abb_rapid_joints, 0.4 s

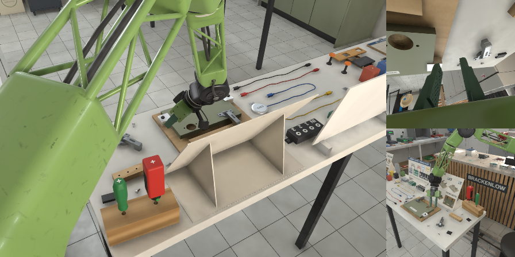R joints 13 66 89 59 40 51, 967 -75 75, 17 53 -83, -91 41 8, 34. Torso joints 867. Base. Camera 154 -231 776, 75 7 -66, 13 -99 3
MoveAbsJ [13.1,65.6,88.5,59.4,39.9,51.2], vmax, fine, tool0;
g_MoveTo 34.1;
Set_torso [866.6];
Set_base [0.0,0.0,0.0];

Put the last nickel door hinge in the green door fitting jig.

MoveAbsJ [8.4,64.0,98.6,78.8,34.5,31.3], vmax, fine, tool0;
Set_base [0.1,-0.1,0.0];
